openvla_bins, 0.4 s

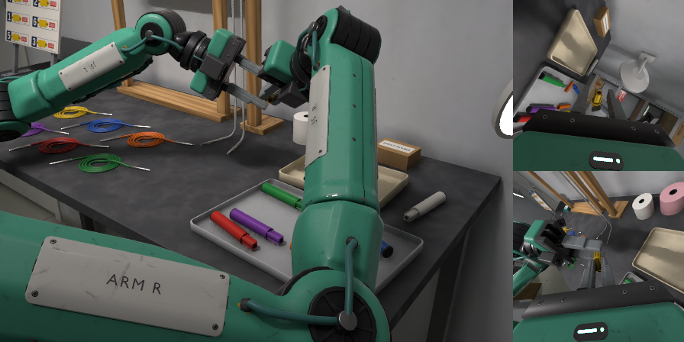R 25 -125 816, -41 17 90, 86 38 33, 12. L 18 -134 848, 87 50 -1, 46 -82 -35, 34. Camera 435, -1 -89 -45

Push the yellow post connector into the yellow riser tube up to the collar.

128 128 128 128 128 128 0 128 128 128 128 128 128 0
